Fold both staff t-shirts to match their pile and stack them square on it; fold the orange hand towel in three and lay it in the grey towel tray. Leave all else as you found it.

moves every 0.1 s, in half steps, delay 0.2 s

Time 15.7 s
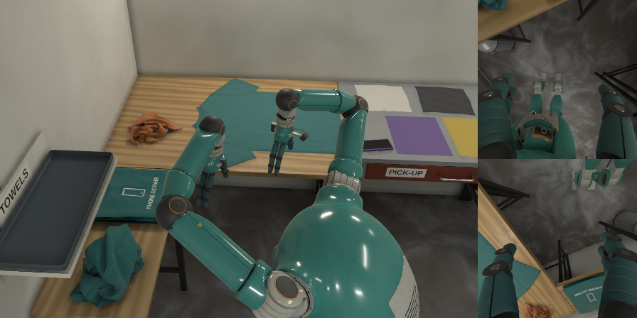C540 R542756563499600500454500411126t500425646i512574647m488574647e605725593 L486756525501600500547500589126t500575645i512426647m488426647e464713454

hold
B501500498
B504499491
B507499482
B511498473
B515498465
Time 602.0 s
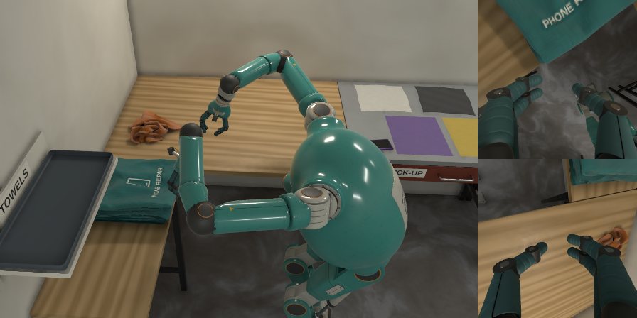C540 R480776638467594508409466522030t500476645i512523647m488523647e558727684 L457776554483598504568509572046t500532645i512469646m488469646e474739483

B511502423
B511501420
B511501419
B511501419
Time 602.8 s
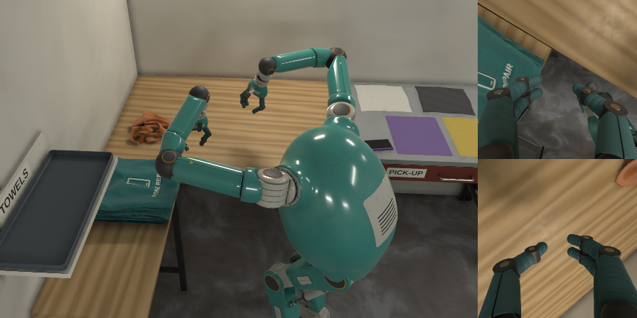C540 R524776680474594522429466561030t500476645i512523647m488523647e614727686 L465776616487599511594509534046t500532645i512469646m488469646e448739545

B509501437
B508501444
B507501451
B505501460
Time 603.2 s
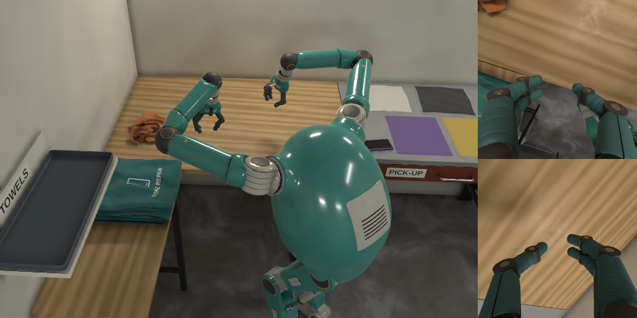C540 R550776692479594528444466575030t500476645i512523647m488523647e637727680 L478776642490598514599509512046t500532645i512469646m488469646e446739573

B504501469
B503500478
B502500489
B503502496
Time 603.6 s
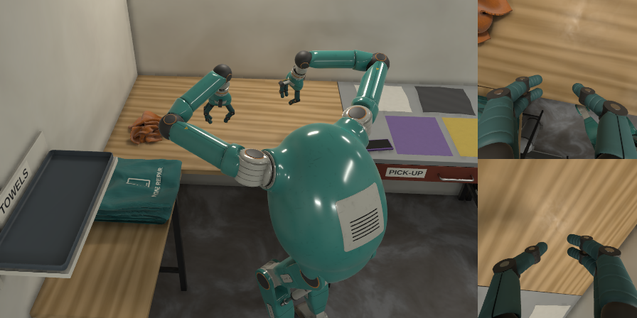C540 R563776696482594529451466580030t500476645i512523647m488523647e648727674 L486776653491598515600509502046t500532645i512469646m488469646e447739587

B510508497
B520516493
B531523488
B538528485
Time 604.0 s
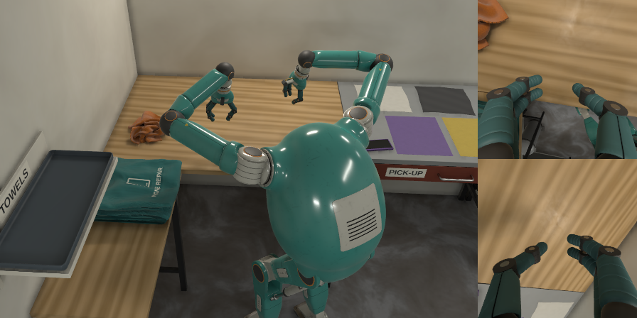C540 R561776697482594530453465581030t500476645i512523647m488523647e644727675 L484776656491598515600509501046t500532645i512469646m488469646e443739591

B542530484
B542531485
B539529486
B532524488
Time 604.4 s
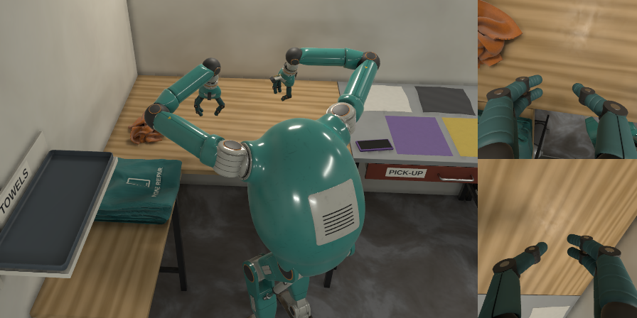C540 R548776706484594530456466583030t500476645i512523647m488523647e630727680 L470776667492598515600509497046t500532645i512469646m488469646e425739606

B523517491
B512509495
hold
hold
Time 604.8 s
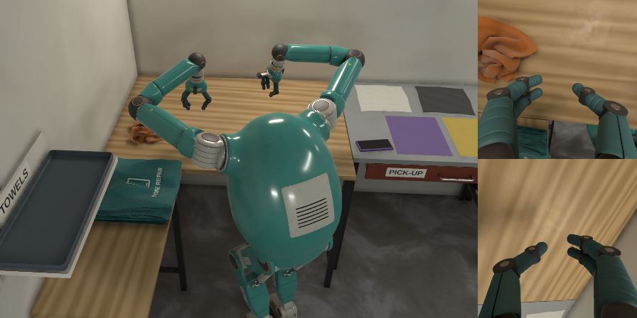C540 R538777713485594531459466584030t500476645i512523647m488523647e621727684 L458777677493599515599508494046t500532645i512469646m488469646e414739615

hold
hold
hold
hold
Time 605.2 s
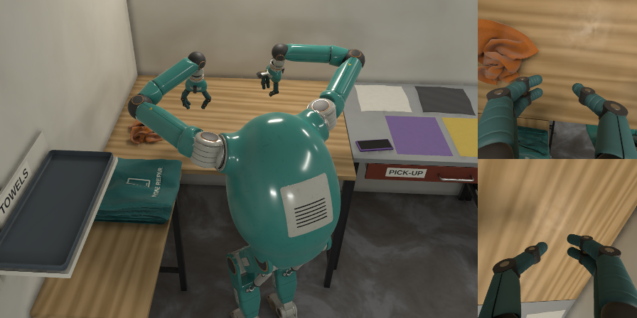C540 R539776713485594531459466584030t500476645i512523647m488523647e622727684 L459776676492598516599509493046t500532645i512469646m488469646e415739615

hold
L489502505498492499500
L478504512498484496500
L471506515498480496500
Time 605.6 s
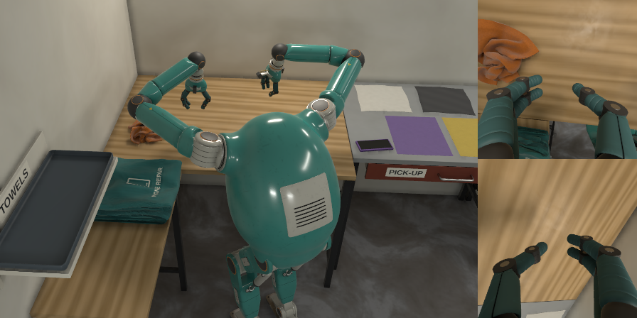C540 R539776713485594531459466584030t500476645i512523647m488523647e622727684 L458776677492599515600508495046t500532645i512469646m488469646e414739615

L470506516498476496500
L467510517498474496500
L466514518498472496500
L465518520496470495500
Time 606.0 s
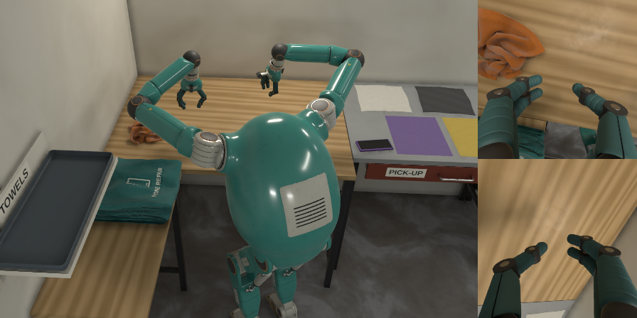C540 R539776713485594531459466584030t500476645i512523647m488523647e621727684 L453778680493599512599506510046t500532645i512469646m488469646e414740614

L467520524496470495500
L467522524497470493500
L468524522497468493500
L468526522496468495500
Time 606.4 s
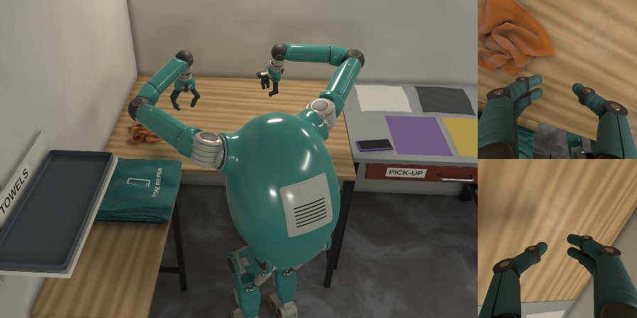C540 R539776713485594531459466584030t500476645i512523647m488523647e621727684 L445782685495600508594502534046t500532645i512469646m488469646e415742616

L473526523498470496500
L476526522498474496500
L477526521497476498500
L480530520495480497500
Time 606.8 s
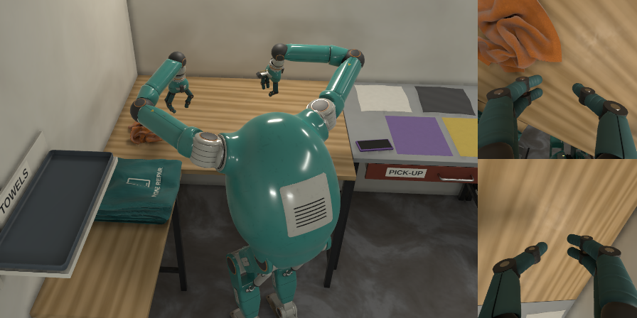C540 R539776713485594531459466584030t500476645i512523647m488523647e621727684 L439788690498600504584500554046t500532645i512469646m488469646e416745618

L482532520495482497500
L486530517497484498500
L488524514498486499500
L494514508
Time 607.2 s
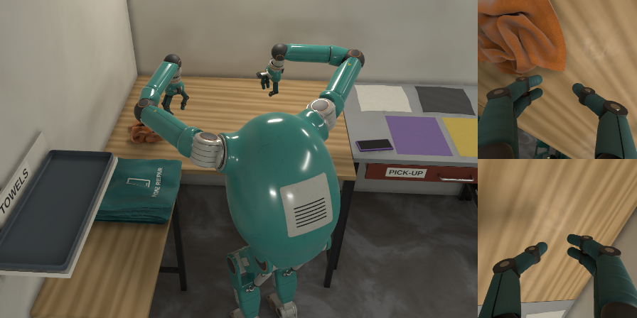C540 R539776713485594531459466584030t500476645i512523647m488523647e621727684 L435794694500600500575500566046t500532645i512469646m488469646e419748621

L498506503500498500500
hold
L500500500
L500500500t500497500i500503500m500503500
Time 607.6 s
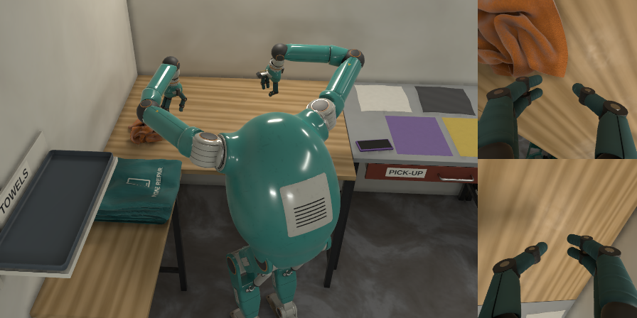C540 R539776713485594531459466584030t500476645i512523647m488523647e621727684 L434796695500600500573500568046t500532645i512469646m488469646e420749622

L498508503500502500500t500495499i500504500m500504500
L497518505500506500500t500497500i500503500m500503500
L496526507500508500500t500494498i500504499m500504499
L496528507500510500500t500500501i500501500m500500501e502504501
L494530506500510500500e502506501
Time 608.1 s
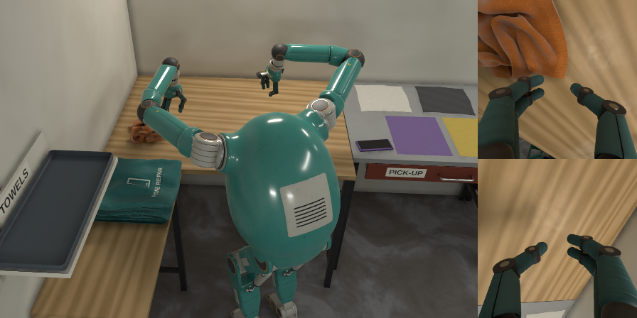C540 R539776713485594531459466584030t500476645i512523647m488523647e621727684 L434799696500600500575500566039t500529645i512472646m488472646e421750623

L493528507500508500500i500499501m500499501
L496526507500508500500t500501500
L497522505502508501500
L498512503
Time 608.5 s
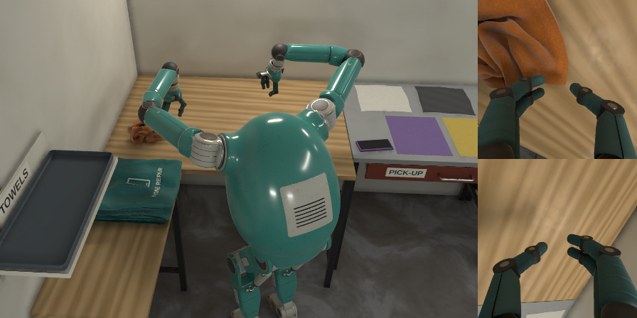C540 R539776713485594531459466584030t500476645i512523647m488523647e621727684 L432806697500600500580500560039t500529646i512472647m488472647e422752623

hold
hold
L500514500
L500530500498500499500
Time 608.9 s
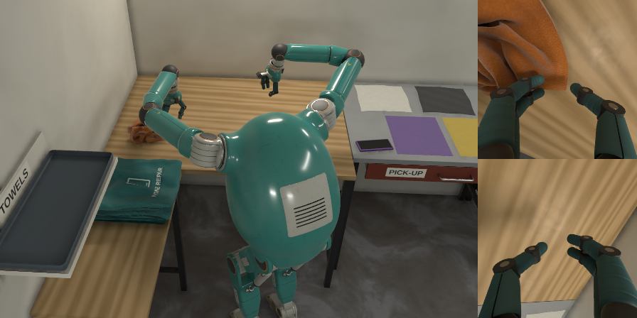C540 R539776713485594531459466584030t500476645i512523647m488523647e621727684 L432807698500600501581500559040t500529645i512472647m488472647e422753623

L500536500
L500532500
L498520499
hold
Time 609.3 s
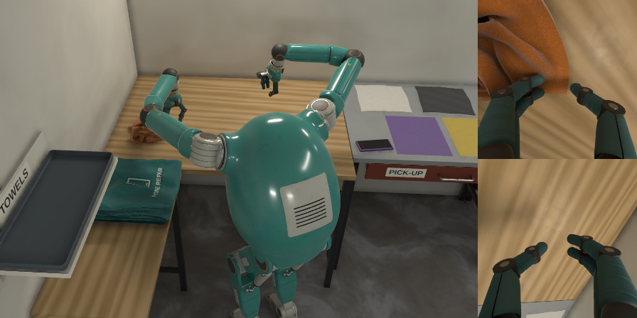C540 R539776713485594531459466584030t500476645i512523647m488523647e621727684 L432813698500600500581500559040t500529645i512472647m488472647e422757624

hold
hold
L500502500
L500504500
L500506500
